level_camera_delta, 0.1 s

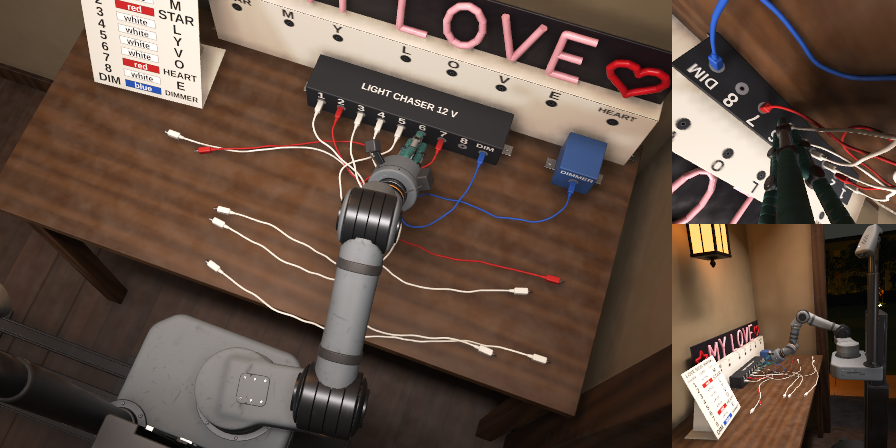R 157 1468 756, 32 51 80, -19 86 -47, 16. Base. Camera 1522, -1 93 36, 100 1 0

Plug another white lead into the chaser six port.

R504499512501500499493 B500500500
